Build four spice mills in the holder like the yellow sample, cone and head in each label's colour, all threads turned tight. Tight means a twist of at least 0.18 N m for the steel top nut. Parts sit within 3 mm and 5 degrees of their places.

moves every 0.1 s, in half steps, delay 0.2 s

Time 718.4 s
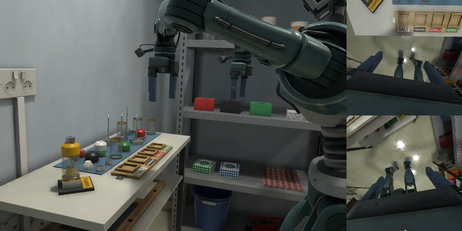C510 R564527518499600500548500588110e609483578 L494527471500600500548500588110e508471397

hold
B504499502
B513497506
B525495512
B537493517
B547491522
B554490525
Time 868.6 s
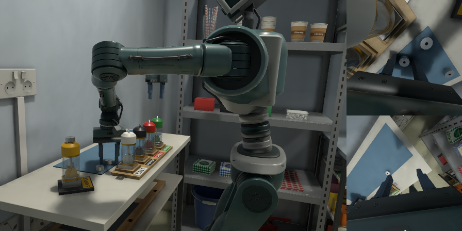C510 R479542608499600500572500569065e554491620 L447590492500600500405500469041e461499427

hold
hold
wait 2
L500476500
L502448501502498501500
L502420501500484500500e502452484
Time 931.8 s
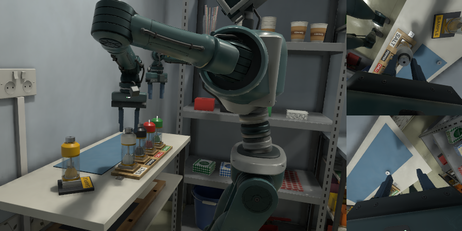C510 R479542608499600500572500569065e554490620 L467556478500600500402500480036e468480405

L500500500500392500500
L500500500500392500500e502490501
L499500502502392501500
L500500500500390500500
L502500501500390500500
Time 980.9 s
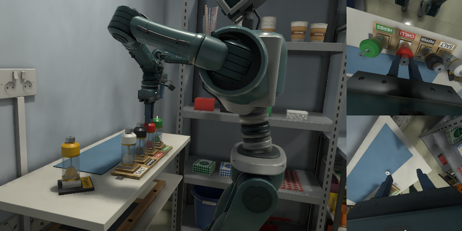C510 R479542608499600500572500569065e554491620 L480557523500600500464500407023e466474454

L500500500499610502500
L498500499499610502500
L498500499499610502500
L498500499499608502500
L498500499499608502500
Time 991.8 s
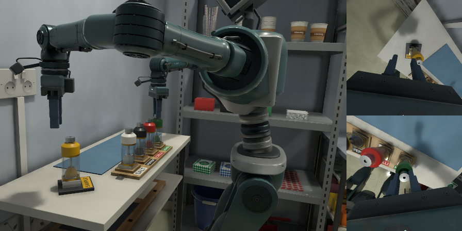C510 R485555545500600500470500595025e527492608 L427542427500600500476500597036e485485379

R500502500501610498500
R500502500501610498500
R500502500501608498500e498498499
R500502503501610498500
R502502501501610498500
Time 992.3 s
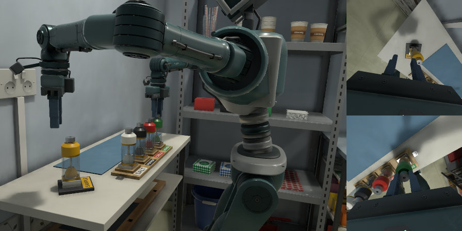C510 R485555545500600500566500575025e527493608 L427542427500600500476500597036e485486379

R502502501501610498500
R500502500501610498500e498498499
R500502500501608498500
R502502501501608498500
R502504501501610498500
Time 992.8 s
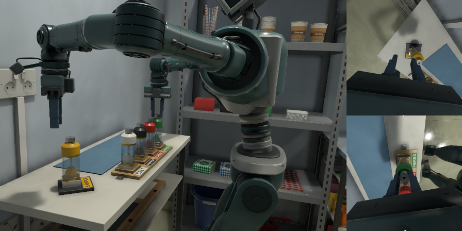C510 R485555546500600500598500480025e527493608 L427542427500600500476500597036e485485379

R500502500501610498500e498494499
R500502500501610498500
R500504500501610498500
R502504501501608498500
R500504500501610498500
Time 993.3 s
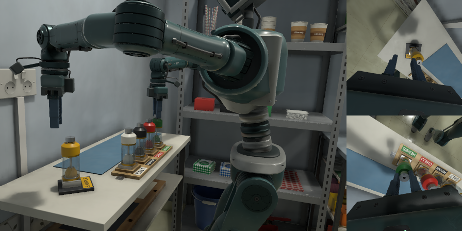C510 R485555546500600500532500405025e527492608 L427542427500600500476500597036e485485379

R500504500501610498500e500498500
R500504500501610498500
R500504500501610498500
R500504500501610498500
R502504501501608498500
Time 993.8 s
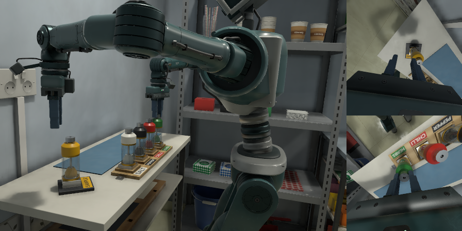C510 R485555545500600500435500424025e527492608 L427542427500600500476500597036e485486379

R502504501501606498500e500498500
R500502500501596498500
R500502500501560498500
hold
hold
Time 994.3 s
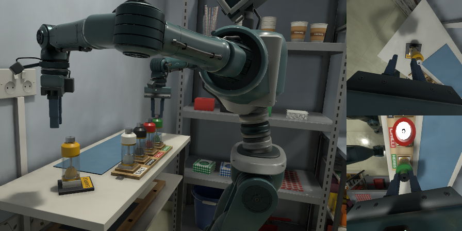C510 R485555545499600500401499514025e527493608 L427542427500600500476500597036e485485379

hold
R502504501501500498511
hold
R500502500
hold
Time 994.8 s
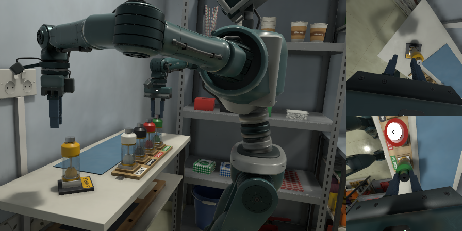C510 R485555545500600500403500524032e527493608 L427542427500600500476500597036e485485379

R500498500498480499500
R500498500497446500500
R499500502499418502500
R500500500500402500500e498492499
R500500500500394500500
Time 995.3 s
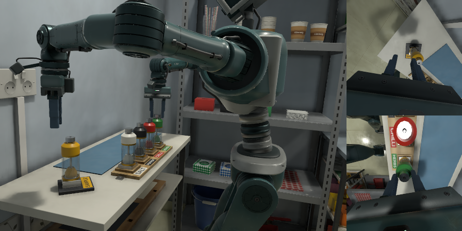C510 R485555545500600499400500496036e527493608 L427542427500600500476500597036e485485379

R500498500499392502500
R500498500499390502500
R500500500500390500500
R500500500498390499500e498494499
R500500500497390500500
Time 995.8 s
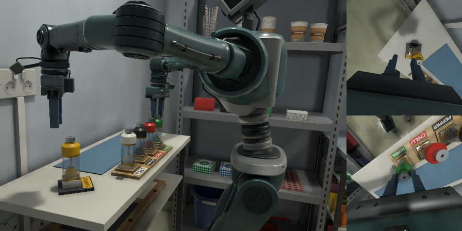C510 R485555546500600500451500413036e527493608 L427542427500600500476500597036e485486379

R499500502499392502500
R500502500499390502500
R500500500500390500500
R500500500500392500500
R500500500497392500500e502496501
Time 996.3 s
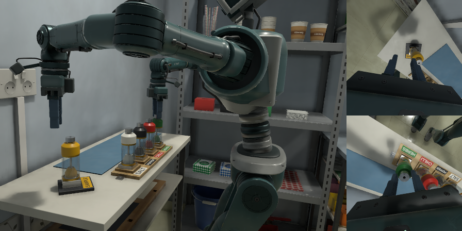C510 R485555546500600500551500414036e527493608 L427542427500600500476500597036e485485379

R500500500497390500500
R499500502500390500500
R500502500500390500500
R500500500499390502500
R500500500499392502500e503496502
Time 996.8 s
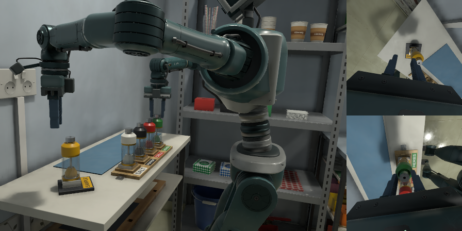C510 R485555546500600500600500501036e527493608 L427542427500600500476500597036e485485379

R500500500500392500500
R500500500500390500500
R500498500498390499500
R500500500498390499500
R500500500499396502500e502498501 L500500500
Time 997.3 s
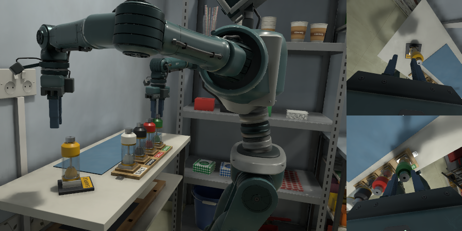C510 R485555546500600500550500587036e527493608 L427542427500600500476500597036e485485379

R500500500499408502500
R500500500500434500500
R500502500500468500500
hold
R500500500
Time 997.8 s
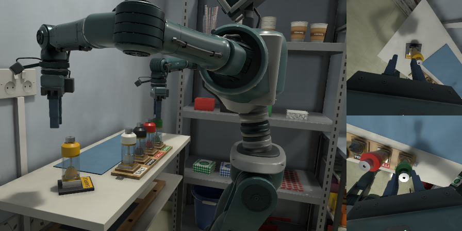C510 R485555546500600500472500596036e527493608 L427542427500600500476500597036e485485379

R500500500500502500464
hold
hold
hold
R500500500500518500500
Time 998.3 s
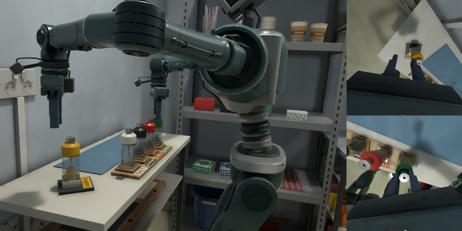C510 R485555546499600500471500596025e527493608 L427542427500600500476500597036e485485379

R500500500501552498500
R500500500501582498500e498494499
R500500500500598500500
R500500500500606500500
R500500500501610498500
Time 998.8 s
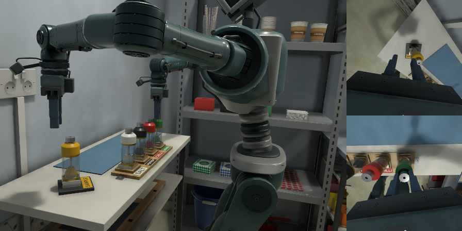C510 R485555546500600500516500599025e527493608 L427542427500600500476500597036e485485379

R500500500501610498500e498494499
R500500500501610498500
R500500500503610500500
R500500500503608500500
R500500500501608498500
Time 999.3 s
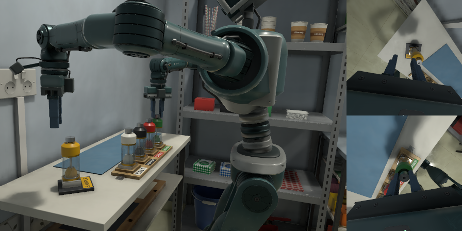C510 R485555546500600500594500535025e527492608 L427542427500600500476500597036e485485379

R502500501501610498500
R502500501501610498500e502494501
R500500500501610498500
R500500500501610498500
R500500500501610498500
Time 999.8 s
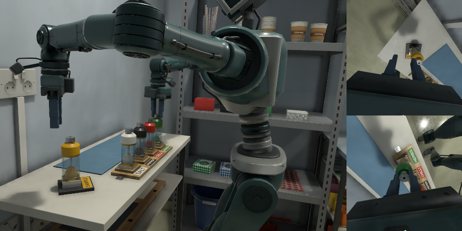C510 R485555546500600500578500437025e527493608 L427542427500600500476500597036e485485379

R500500500500610500500
R500500500503610500500
R500500500503610500500e497496498
R500500500500608500500
R500500500500608500500
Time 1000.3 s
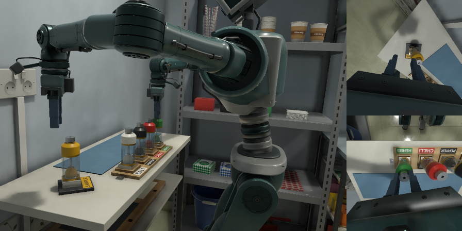C510 R485555546500600500485500401025e527493608 L427542427500600500476500597036e485486379

R500500500501610498500e500496500
R500500500501610498500
R500500500501610498500
R500500500501604498500
R500500500501592498500
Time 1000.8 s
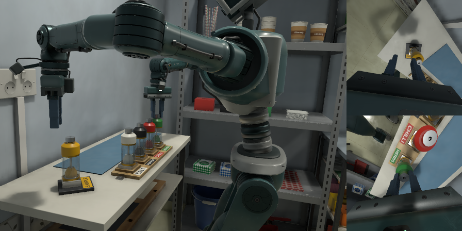C510 R485555546500600500407500463025e527493608 L427542427500600500476500597036e485485379

R500500500501566498500
R502500501500532500500
R502500501500508500500
hold
hold
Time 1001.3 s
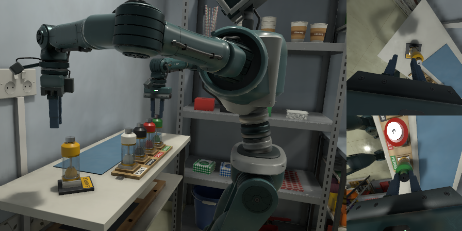C510 R485555546500600499403500523025e527493608 L427542427500600500476500597036e485485379

R500500500501500498511
hold
hold
hold
R500500500500480500500
R500500500499446502500e502496501
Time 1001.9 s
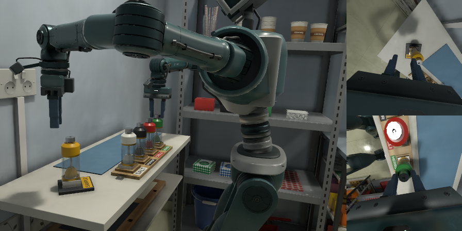C510 R485555546500600500403500522036e527493608 L427542427500600500476500597036e485485379

R500500500499418502500
R500500500500402500500
R500500500500394500500
R500500500497392500500e502496501
R500500500497390500500
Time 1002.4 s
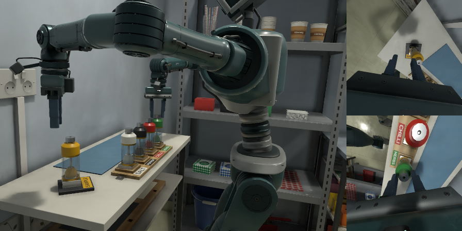C510 R485555546500600500406500467036e527493608 L427542427500600500476500597036e485485379

R500500500500390500500
R500500500500390500500
R500500500499390502500
R500500500499392502500
R500500500499392502500e501494498
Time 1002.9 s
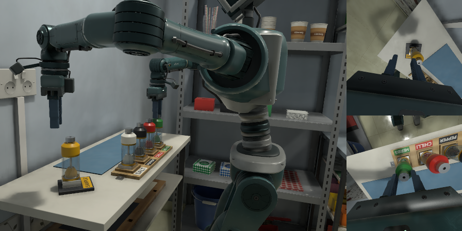C510 R485555546501600500481500402036e527493608 L427542427500600500476500597036e485484379

R500500500498390499500
R500498500498390499500
R498498499499390502500
R500502500499390502500e500496500
R500500500500390500500
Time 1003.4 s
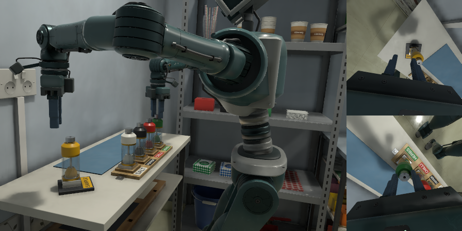C510 R485555546500600500575500434036e527493608 L427542427500600500476500597036e485486379

R500500500500392500500
R500500500498390499500
R500500500497390500500
R500500500499390502500e502498501
R500500500500390500500
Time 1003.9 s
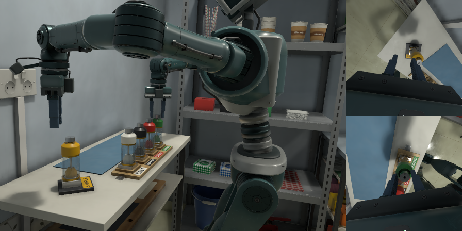C510 R485555546500600500595500532036e527493608 L427542427500600500476500597036e485486379

R500500500500392500500
R500500500498390499500e500496500
R500500500497396500500
R500500500499408502500
R500500500500434500500
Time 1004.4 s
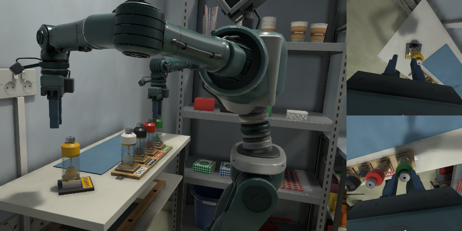C510 R485555546500600500519500598036e527493608 L427542427500600500476500597036e485485379

R500500500500470500500
hold
R500500500500500500500
R500500500500500500464
hold
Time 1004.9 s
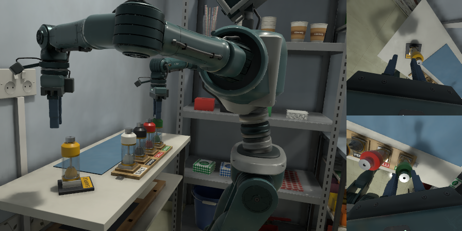C510 R485555546500600500470500596036e527493608 L427542427500600500476500597036e485485379

hold
hold
hold
hold
R500500500500520500500
R502500501500554500500
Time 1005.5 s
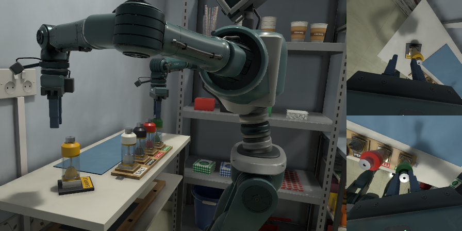C510 R485555545500600500470500595023e527493608 L427542427500600500476500597036e485485379

R502500501501582498500e500496500
R500500500501600498500
R500500500501606498500
R500500500501608498500
R500500500501610498500e498494499
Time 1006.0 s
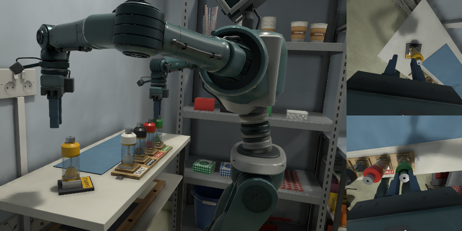C510 R485555546500600500526500596023e527493608 L427542427500600500476500597036e485485379

R500500500501610498500
R501500498501610498500
R501502498501610498500
R501502498501608498500
R500502500500610500500
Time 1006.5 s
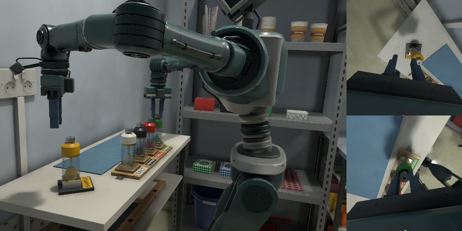C510 R485555546500600500597500526023e527493608 L427542427500600500476500597036e485485379

R500502500500610500500e502496501
R500502500500610500500
R500502500501610498500
R500502500500610497500
R500502500500610500500
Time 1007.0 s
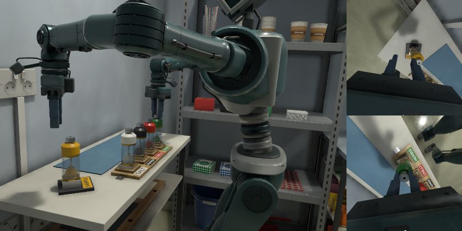C510 R485555546499600501571501430023e527493608 L427542427500600500476500597036e485485379

R501502498500608500500e502496501
R498502499500610500500
R498502499501610498500
R498502499500610500500
R500502500500610500500
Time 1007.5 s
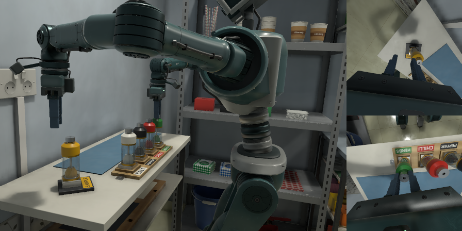C510 R485555546500600501475501403023e527493608 L427542427500600500476500597036e485485379

R500502500500608500500e502500501
R500502500500610500500
R500502500500604500500
R500502500500594500500e502498501
R499502502500568500500
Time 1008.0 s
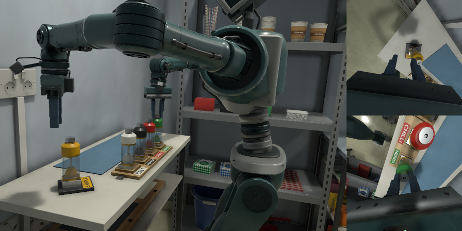C510 R485555546500600500404500473023e527493608 L427542427500600500476500597036e485485379

R499502502500532500500
hold
hold
R500502500500498500513
hold
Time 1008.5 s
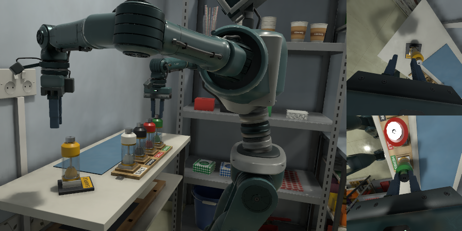C510 R485555546500600500403500523023e527493608 L427542427500600500476500597036e485485379

hold
hold
R500498500500496500500
R499498502499474502500
R499500502497446500500
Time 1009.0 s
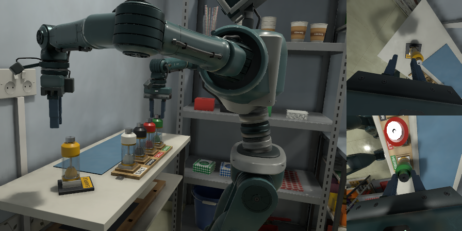C510 R485556546500600500403500522036e527493608 L427542427500600500476500597036e485485379

R500500500498418499500
R500500500500400500500
R500500500499394502500e500496500
R500500500499392502500 Le500502500
R500500500500390500500
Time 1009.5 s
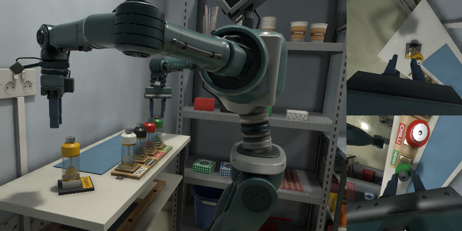C510 R485555546500600500406500465036e527494608 L427542427500600500476500597036e485485379

R500500500500390500500e498496499
R498498499499392502500
R501500498497392500500
R500500500498390499500
R499500502500390500500
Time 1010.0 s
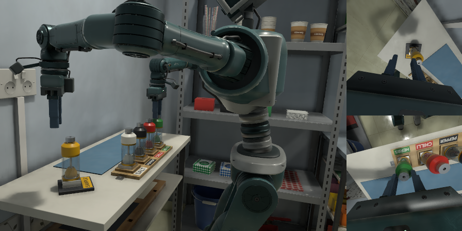C510 R485555546500600500483500401036e527493608 L427542427500600500476500597036e485485379

R500500500499390502500e502494501
R501500498499390502500
R500500500500392500500
R500500500498390499500
R500500500497390500500
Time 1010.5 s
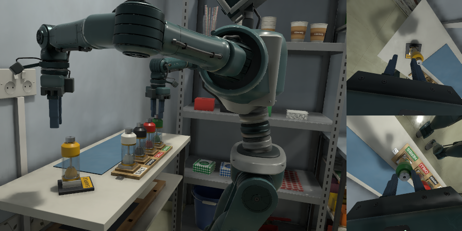C510 R485555546500600500577500436036e527493608 L427542427500600500476500597036e485485379

R500500500499392502500e503496502
R500500500499390502500
R500500500500390500500
R500500500500392500500
R500500500498392499500e498496499
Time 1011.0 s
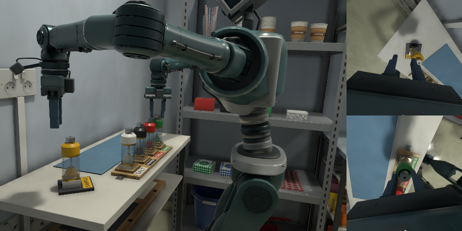C510 R485555546499600500594500535036e527493608 L427542427500600500476500597036e485486379

R500500500498390499500
R500500500499390502500
R500500500499390502500
R500500500500394500500
R500500500500410500500e498492499
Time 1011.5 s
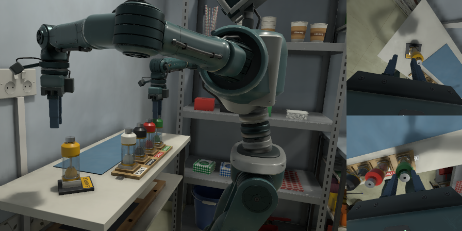C510 R485555545500600500517500598036e527493608 L427542427500600500476500597036e485485379

R500500500500432500500
R500500500500462500500
hold
hold
R500500500500502500464
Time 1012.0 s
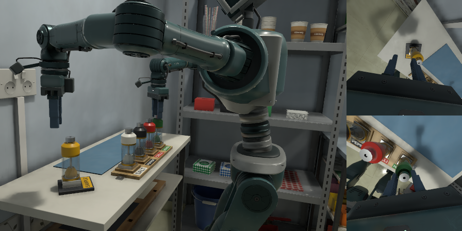C510 R485555546500600500447500585036e527492608 L427542427500600500476500597036e485485379

hold
hold
hold
hold
hold
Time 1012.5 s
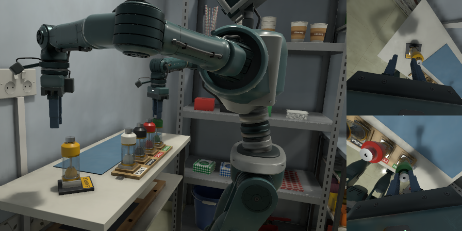C510 R485555546500600500447500585024e527492608 L427542427500600500476500597036e485485379

R500500500500506500500
R500500500500546500500
R500500500500588500500
R500500500500606500500
R500500500500608500500
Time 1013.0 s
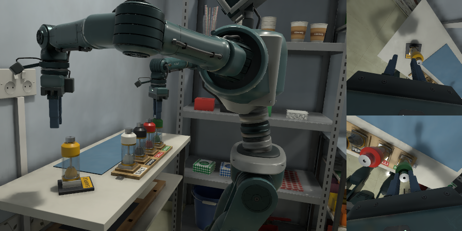C510 R485555546500600500470500595023e527492608 L427542427500600500476500597036e485485379

R500500500500610500500e502496501
R500500500501610498500
R500500500501610498500
R500500500501610498500
R500500500500610500500e502498501
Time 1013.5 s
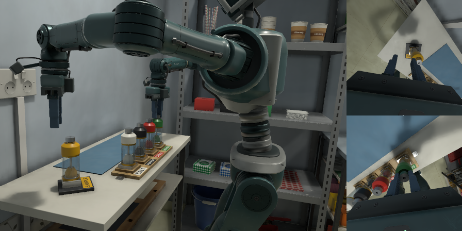C510 R485555546500600500566500575023e527493608 L427542427500600500476500597036e485485379

R500500500500608500500
R500500500501610498500
R500502500501610498500
R501502498501610498500e500496500
R501502498500610500500
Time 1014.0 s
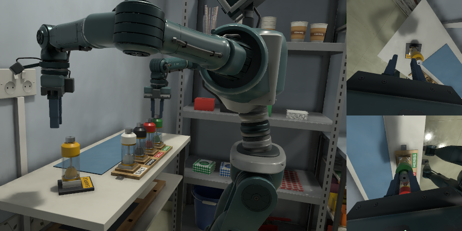C510 R485555546500600500598500480023e527493608 L427542427500600500476500597036e485485379

R501502498501608498500
R500502500501608498500
R500502500500610500500
R500502500500610500500e502496501
R500502500500610500500
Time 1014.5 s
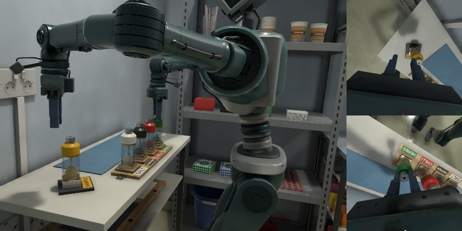C510 R485555546500600501532501405023e527493608 L427542427500600500476500597036e485485379

R498502499501610498500
R498502499500610500500
R500502500500610500500
R500502500500610500500e503498502
R500502500500610500500
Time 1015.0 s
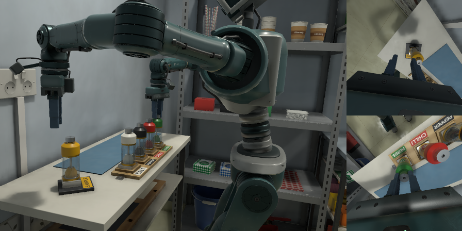C510 R485555546500600500434500425023e527493608 L427542427500600500476500597036e485485379

R500502500500608500500
R500502500500602500500
R500502500500564500500
hold
hold
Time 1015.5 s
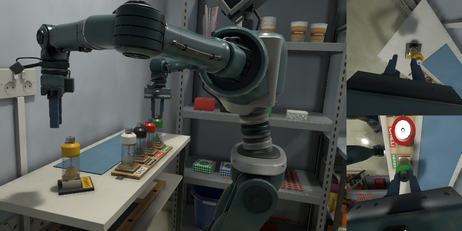C510 R485556546500600500401500513023e527494608 L427542427500600500476500597036e485486379

R499502502498500499500
hold
hold
R500502500500500500513
hold
